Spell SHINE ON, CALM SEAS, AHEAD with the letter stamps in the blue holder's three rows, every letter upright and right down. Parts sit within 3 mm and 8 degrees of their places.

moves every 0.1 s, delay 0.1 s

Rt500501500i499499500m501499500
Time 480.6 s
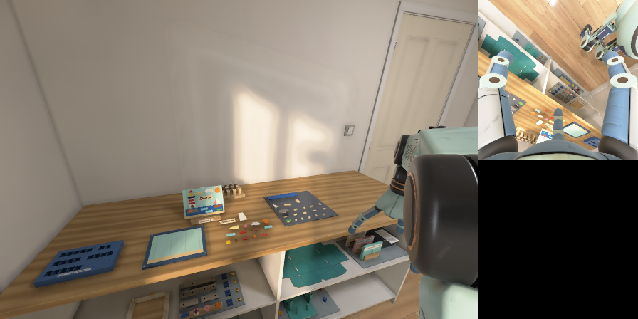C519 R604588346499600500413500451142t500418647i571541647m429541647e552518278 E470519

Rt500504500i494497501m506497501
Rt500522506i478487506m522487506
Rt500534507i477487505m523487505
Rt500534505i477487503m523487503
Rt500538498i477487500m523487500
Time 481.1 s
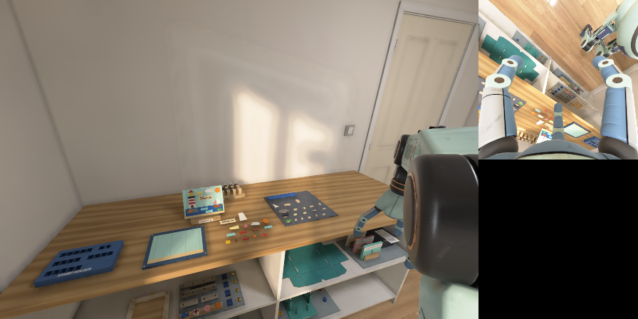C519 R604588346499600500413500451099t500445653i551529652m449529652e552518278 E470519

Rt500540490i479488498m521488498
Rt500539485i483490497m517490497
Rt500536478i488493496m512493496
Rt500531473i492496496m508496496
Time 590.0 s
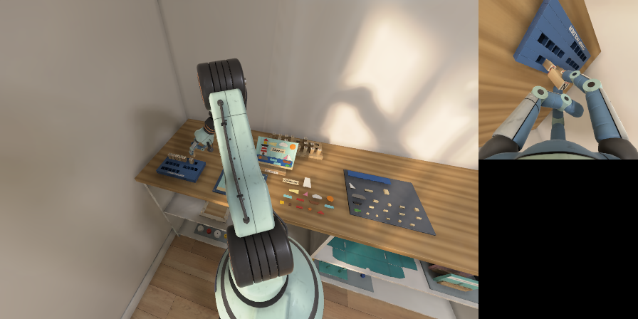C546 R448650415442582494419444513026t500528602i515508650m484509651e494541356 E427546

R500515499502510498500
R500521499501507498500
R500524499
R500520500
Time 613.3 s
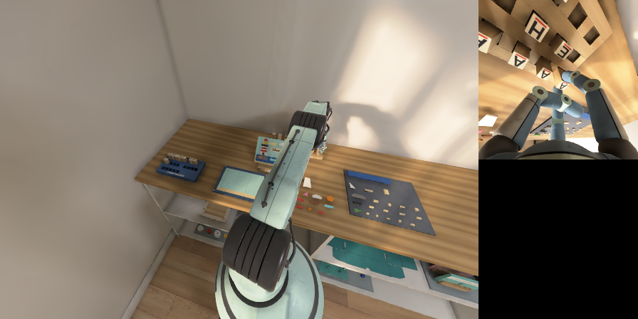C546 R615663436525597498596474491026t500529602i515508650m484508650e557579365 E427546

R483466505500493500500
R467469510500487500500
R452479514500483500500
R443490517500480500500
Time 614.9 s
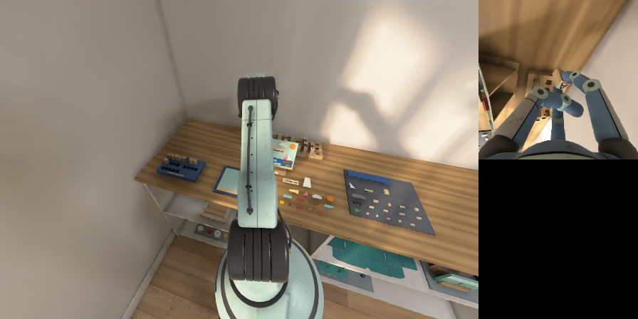C546 R525647462509597524533474591026t500528602i515508650m484508650e512553367 E427546

R441501479500473501500
R442501476500472501500
R442500475500472500500
R443500474500472500500
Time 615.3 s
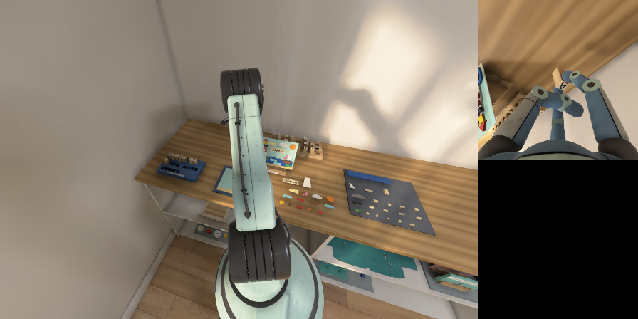C546 R498647454498597526493474596026t500529602i515508650m484508650e502545361 E427546

R443500473500472501500
R443500473500472501500
R443500474499472500500
R442500474499473500500
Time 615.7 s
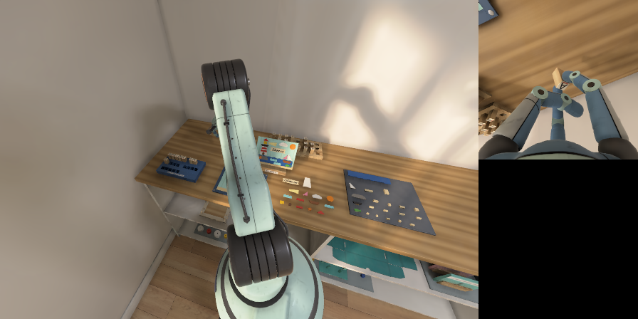C546 R476647443489596524459473587026t500528603i515508650m484508650e495541356 E427546

R442500473500473500500
R443500474500474501500
R443500474499474501500
R443500474499475500500
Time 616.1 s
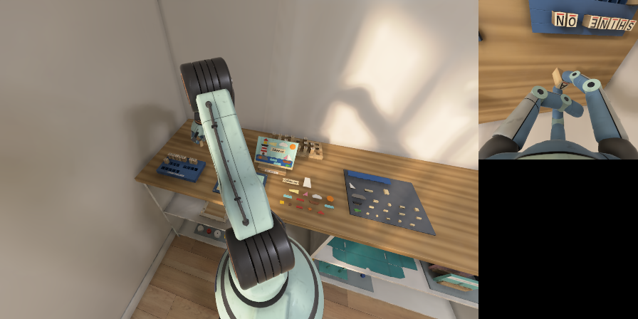C546 R450647432481596518427473563026t500529602i515508650m484508650e485539352 E427546

R443500474500476500500
R446500475500478501500
R454500479500482501500
R465501484499487501500
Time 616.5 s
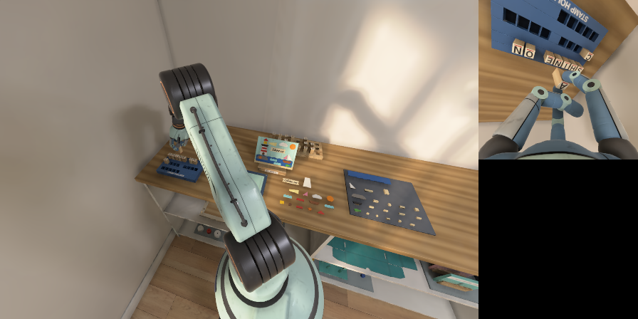C546 R426647420476596510409474533026t500528602i515508650m484508650e475542349 E427546

R476500489499491501500
R486499494500495500500
R494500497500498500500
R498500499
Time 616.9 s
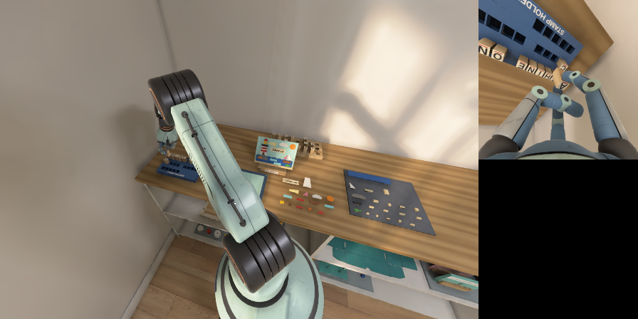C546 R414647415474597505406474520026t500528602i515508650m484508650e470544347 E427546

hold
R500500500
R500501500
R500504500
R501509500
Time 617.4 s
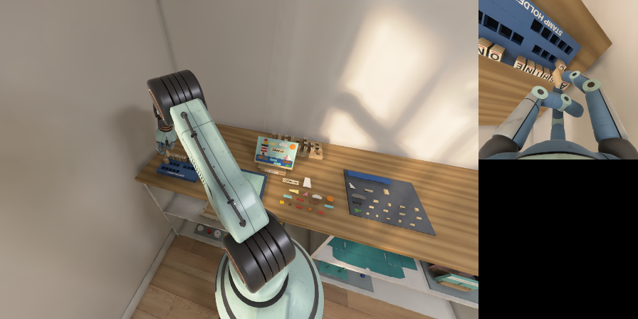C546 R413648414474596505406474519026t500529602i515508650m484508650e469545348 E427546

R501516500500501499500
R500522500
R499522500500501500500
R500520500
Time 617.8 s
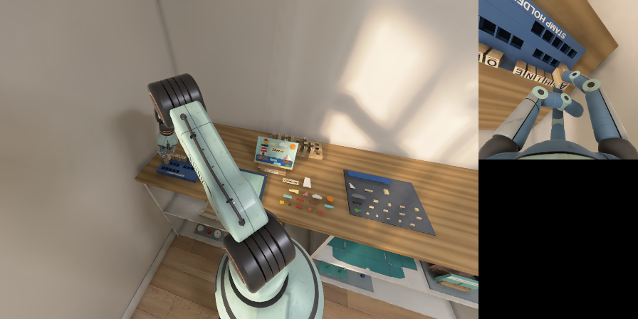C546 R414655414475597505405475520026t500528602i515508650m484508650e468549350 E427546

R500515500
R500511500
hold
R500501500
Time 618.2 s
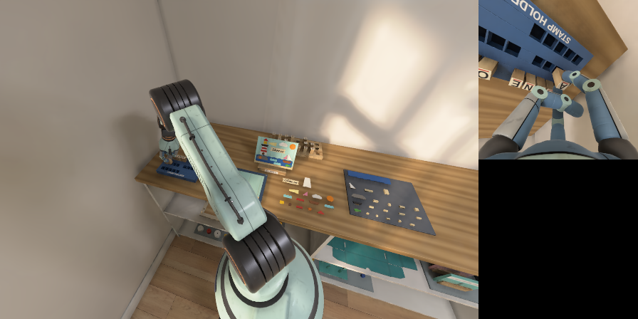C546 R414661414475597505406474521026t500529602i515508650m484508650e467551351 E427546

hold
hold
R500502500
R500504500
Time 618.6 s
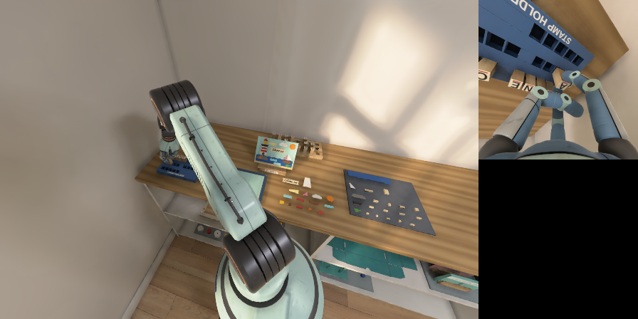C546 R414662414475597505406474521026t500528602i515508650m484508650e467551351 E427546

R500505500499500499500
R500506500
R500507500
R500505500
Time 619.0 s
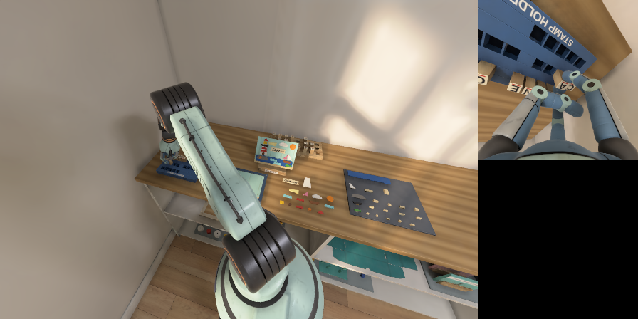C546 R414664414476597505405475521026t500528602i515508650m484508650e466553352 E427546

hold
R500501500
hold
hold
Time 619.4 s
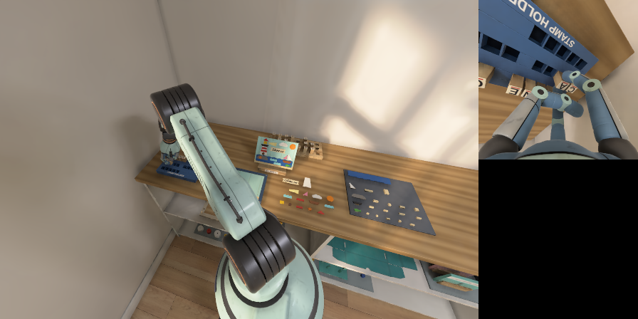C546 R414665414476597505405475521026t500528602i515508650m484508650e466554352 E427546

Ri504502500m496503500
Ri507504500m493504500
Ri509505500m491505500
Ri505503500m495503500
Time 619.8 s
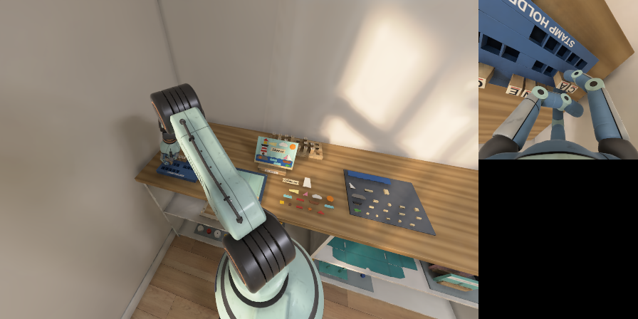C546 R414665414476597505405475521034t500528602i520511650m479511650e466554352 E427546

Ri500501499m500501499
Ri498499499m502499498
Ri498499499m503498498
Rm501499499
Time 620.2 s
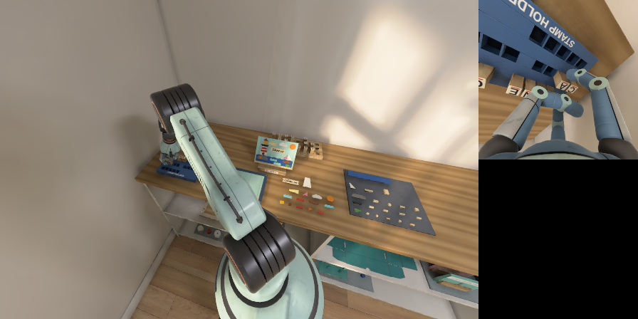C546 R414665414476597505405475521034t500529602i521512649m479511648e466554352 E427546

Ri500500498m499501499
Ri501501498
hold
hold
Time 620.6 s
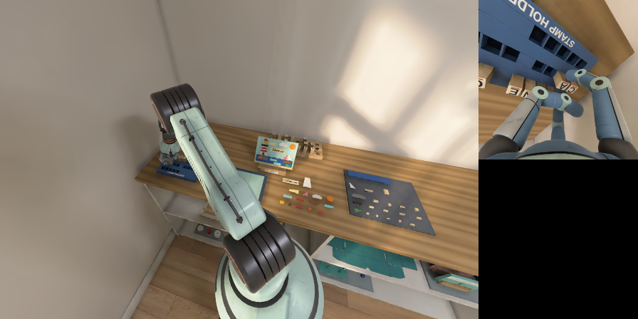C546 R414665414476597505405475521034t500528602i520511647m479512647e466554352 E427546

R500499500
R500498500
R500497500
R500496500
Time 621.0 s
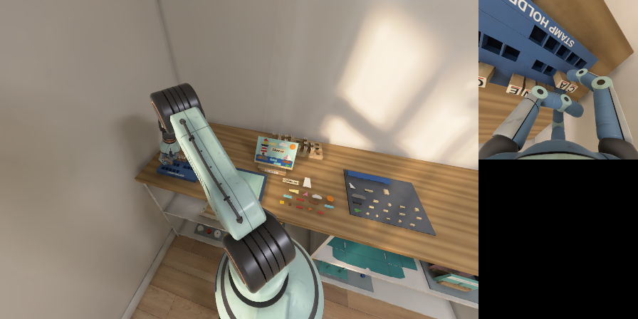C546 R414664414476597505405475521035t500529602i521512647m479512647e466554352 E427546

R500495500
R501491500
R504481501501503500500
R510471504501506500500
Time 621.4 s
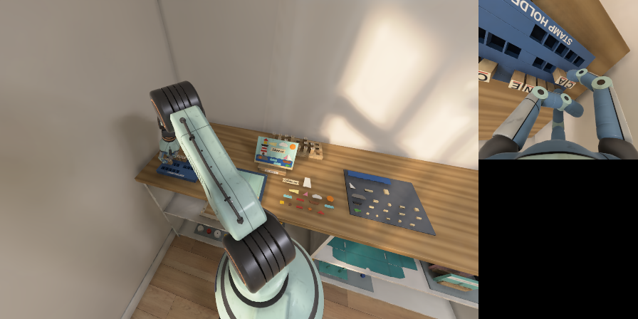C546 R414661414476597505406475522035t500528602i521512647m479512647e467552351 E427546

R525471512499513499500
R540479519498519498500
R551488525497524497500
R557496527496527496500
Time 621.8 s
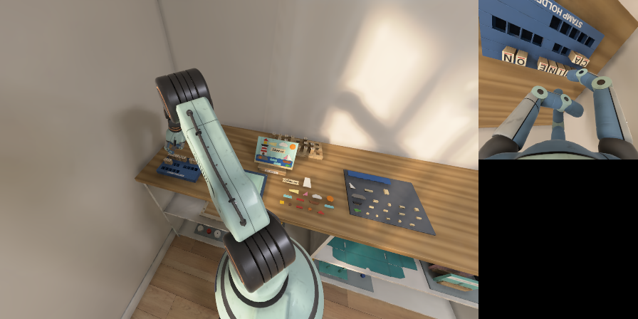C546 R427650421479597509413477543035t500528602i521512647m479512647e473544350 E427546

R558499527496529496500
R559500528496531495500
R559500528497532495500
R559501528499533495500
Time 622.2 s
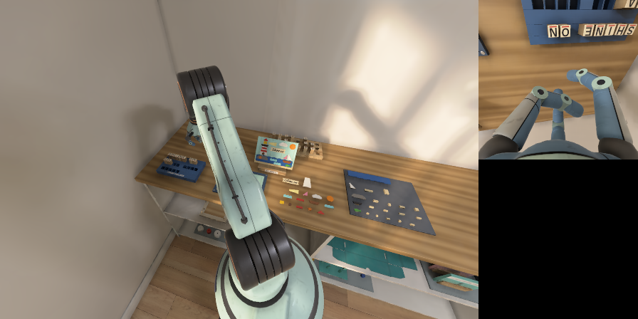C546 R453650433489599510439486578035t500528602i521512647m479512647e483544355 E427546

R558500527500534495500
R559500527500535495500
R558500527502535495500
R558500527503535495500
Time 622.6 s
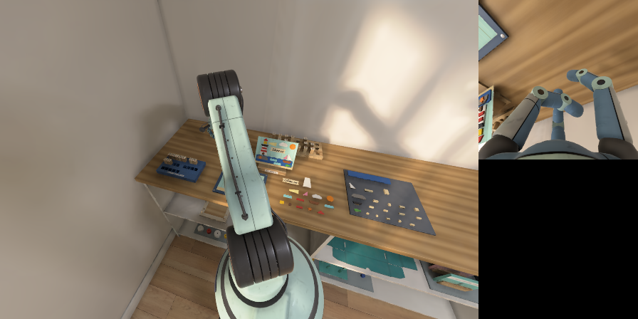C546 R479650445502599511485489598035t500528602i521512647m479512647e492548361 E427546

R559500525504535495500
R560501523505535495500
R561501521506535495500
R561500518506534494500
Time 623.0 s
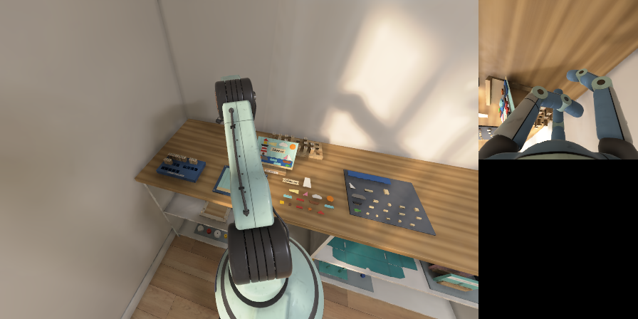C546 R506650455515598512536483592035t500529602i521512647m479512647e501555367 E427546

R563500515507533494500
R564500511508533495500
R563500506508532495500
R564500501507531494500
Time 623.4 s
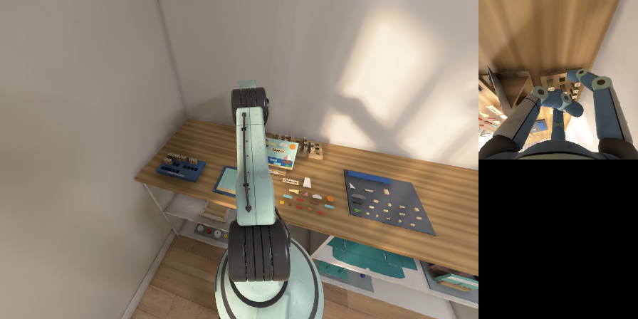C546 R534650461528595511574471561035t500528602i521512647m479512647e512563371 E427546

R562500497507528494500
R559501494506526495500
R551501493505521496500
R540500495505516496500
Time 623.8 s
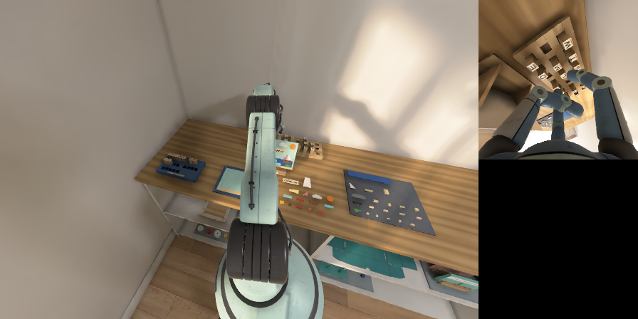C546 R561650459539592505589461523035t500529602i521512647m479512647e523569373 E427546

R527500497503511497500
R516500498502506499500
R507500499
hold
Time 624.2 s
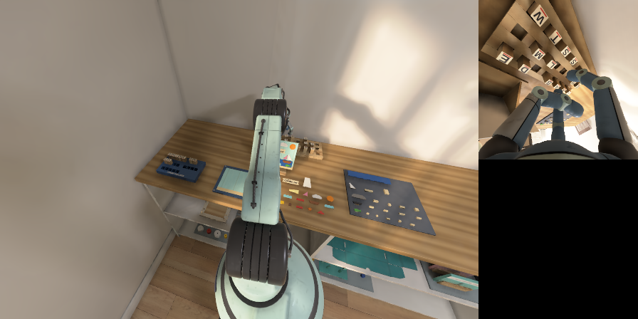C546 R572650458542591503590458508035t500528602i521512647m479512647e529572373 E427546

R500500500500500499500
hold
hold
R500505500
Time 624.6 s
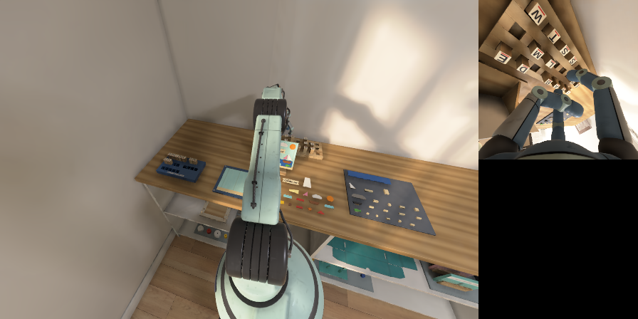C546 R572650458543590503590457508035t500528602i521512647m479512647e529572373 E427546

R500511500
R499520500500500501500
R499526500
R500527499
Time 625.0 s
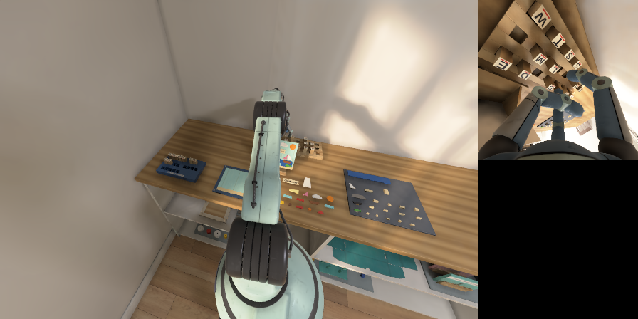C546 R572656458542591503590458508035t500528602i521512647m479512647e529574374 E427546

R500524499501500500500
R500518500
R500513500
R500506500
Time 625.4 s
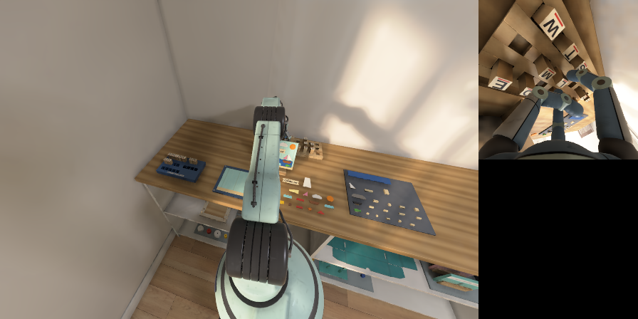C546 R572666458542591504590458508035t500528603i521512647m479512647e529579375 E427546

hold
hold
Ri496498501m504498501
hold
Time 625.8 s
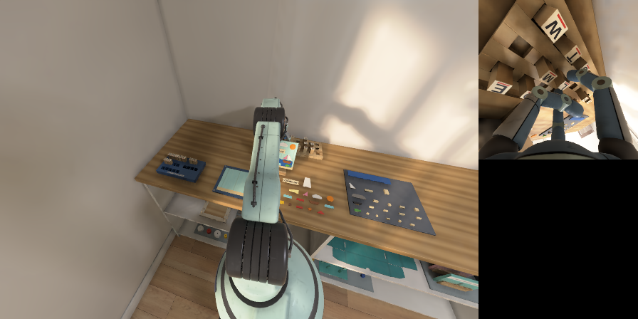C546 R572666458542591504590458508035t500529602i521512647m479512647e529580375 E427546

hold
Ri496498501m504498501
Ri496498501
Ri496498500m504498500
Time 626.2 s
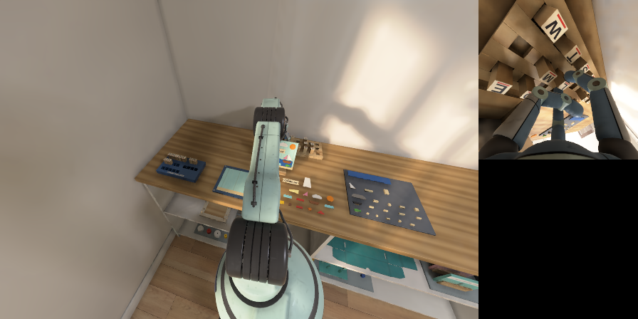C546 R572666458542591504590458508029t500528602i517510649m483510649e529580375 E427546

Ri496497500m504498500
Ri495497499m505498500
hold
Rm506498498
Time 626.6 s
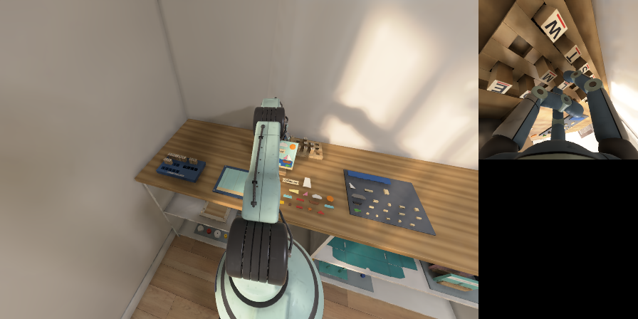C546 R572666458542591504590458508027t500528602i516509650m484508650e529580375 E427546

hold
hold
R500495500
R500488500
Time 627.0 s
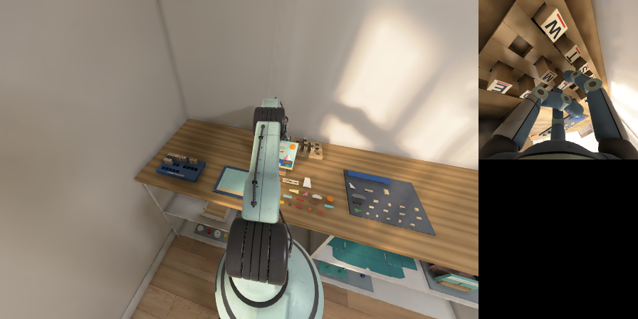C546 R572665458542591504590458508026t500528602i516508650m485508650e529579375 E427546

R500476500500499500500
R496467501499497501500
R482465503498490503500
R465470504497482505500
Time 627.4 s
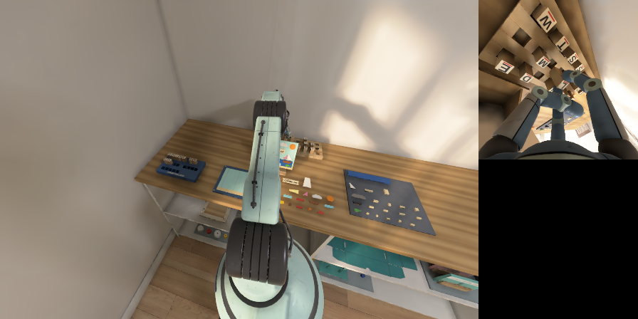C546 R570655458541591505590459512026t500528602i516507650m485508650e529574374 E427546

R449480506495475506500
R439490507493470507500
R437498505493467507500
R436500501493465507500
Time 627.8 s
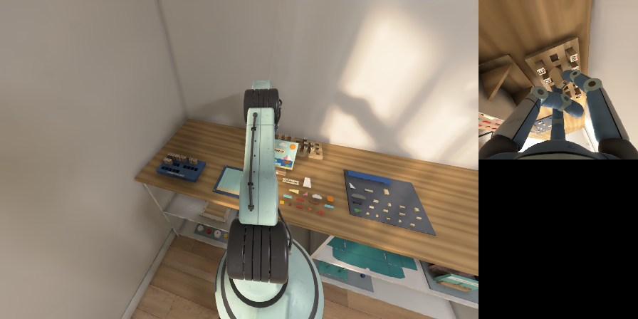C546 R543648461527596512578471555026t500528602i516507650m485508650e518562371 E427546

R437499496494464508500
R437500491494463508500
R437500486495462508500
R439500483496461508500
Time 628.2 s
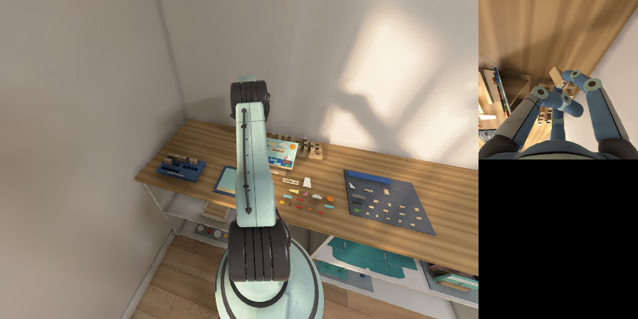C546 R519648458511598514545482587026t500528602i516507650m485508650e511557369 E427546

R439500480497460508500
R441500477498461508500
R441500474500461508500
R443500473501462508500
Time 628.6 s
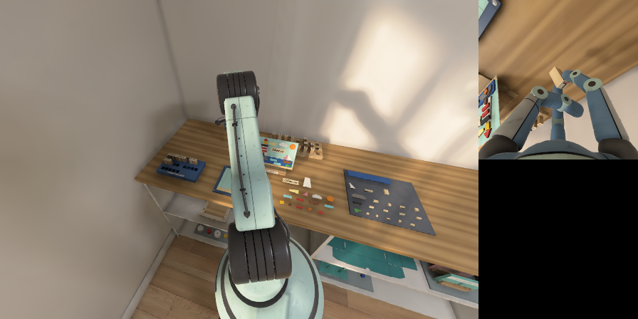C546 R488648447490599511482487598026t500529602i516507650m485508650e501548363 E427546

R443500472503462508500
R443501472504463508500
R443500471505464507500
R444500471506466507500
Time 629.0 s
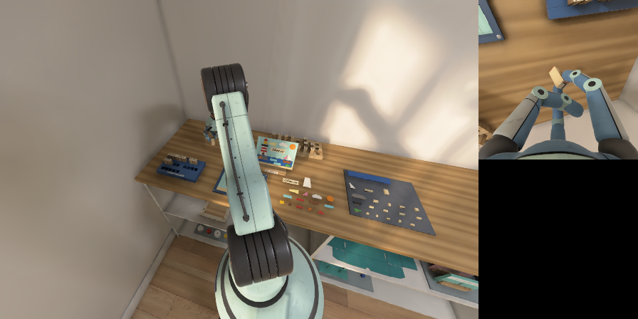C546 R463648435474596507435477573026t500528602i516507650m485508650e493543358 E427546

R443501471508467507500
R443500471508468507500
R444500472508470507500
R447501474508473506500
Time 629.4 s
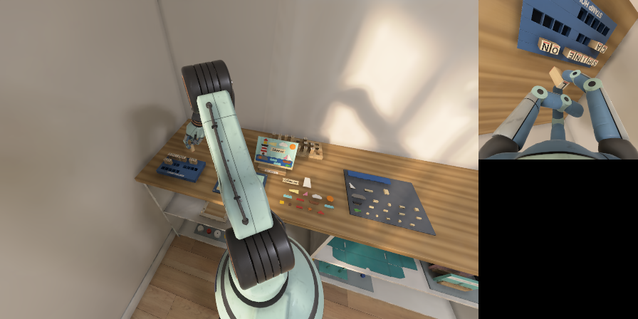C546 R437648422462592504413463532026t500528602i516507650m485508650e484541353 E427546

R454500477507478505500
R464500481505483504500
R476500488503489503500
R486500493502494502500
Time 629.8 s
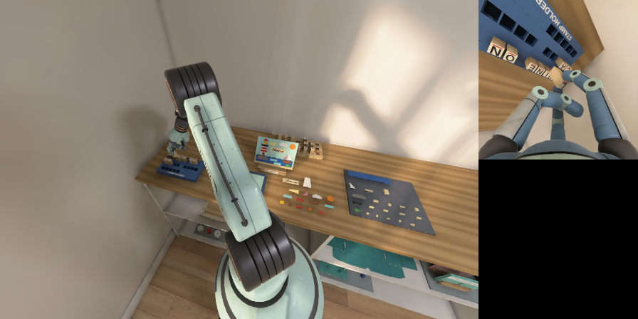C546 R421648414456590500410457504026t500528602i516507650m485508650e478541350 E427546

R493500497501497501500
hold
hold
hold
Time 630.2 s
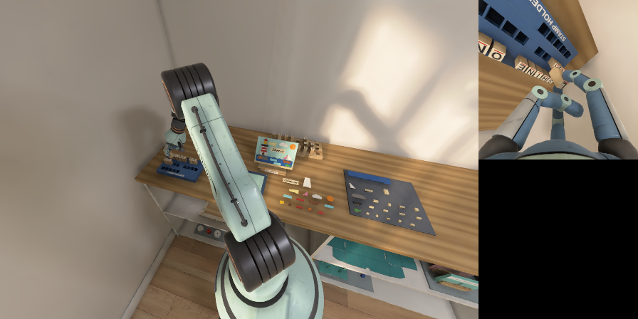C546 R419648413456590500410456502026t500528602i516507650m485508650e477541349 E427546

R501503500499502500500
R500507501498504500500
R499513501498507500500
R499518501497508499500
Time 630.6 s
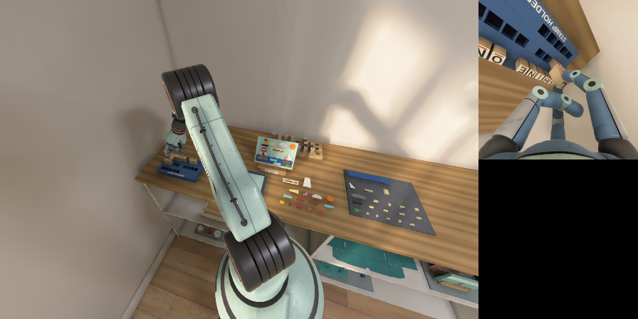C546 R419650413456590500411456506026t500528602i516507650m485508650e477542350 E427546

R500522500498505499500
R500523500
R500519500
R500513500
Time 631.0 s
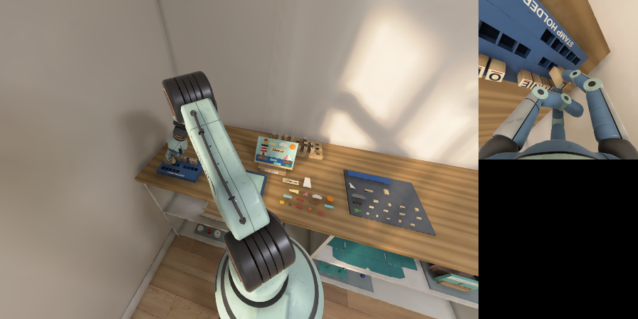C546 R419659413457590501411457513026t500528603i516507650m485508650e475547353 E427546

R500507500
hold
hold
hold
R500502500
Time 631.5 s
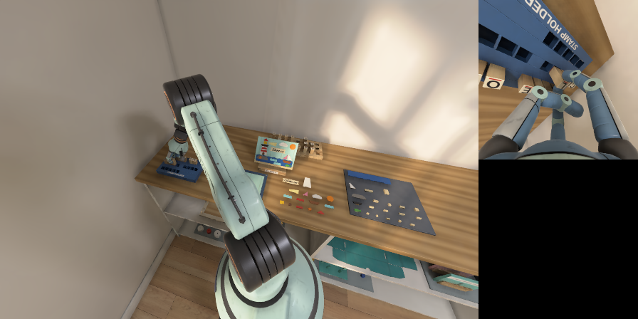C546 R419662414457590501411457513026t500529602i516507650m485508650e474549354 E427546

R499504500
R499506500
R500507500
R500506500
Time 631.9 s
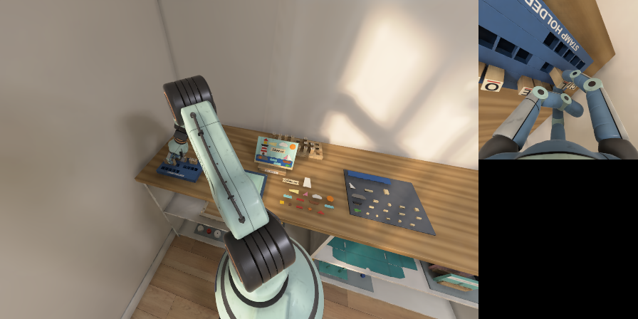C546 R419664414457590501411457512026t500528602i516507650m485508650e474550355 E427546

R500504500
hold
hold
hold
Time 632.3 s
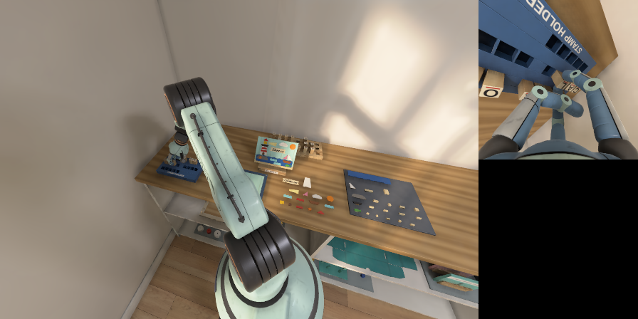C546 R419665413457590501411457512026t500528602i516507650m485508650e474551355 E427546

hold
Ri506503500m494503500
Ri509505500m491505500
Rm491505500
Ri503502500m496503500
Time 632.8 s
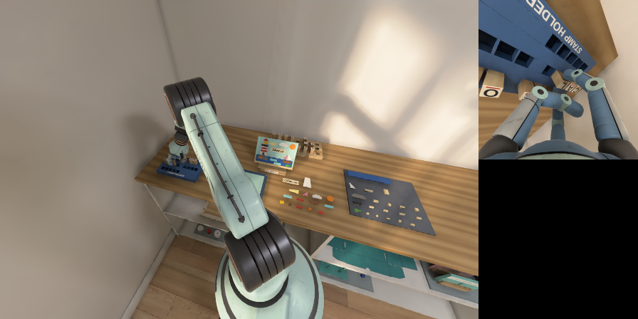C546 R419665413457590501411457512032t500528602i520509650m481510650e474551355 E427546

Ri498500500m499501500
R500501501499501500500i496499500m502498500
Ri497499500m504496500
R500500500500500500500i498499500m506494500
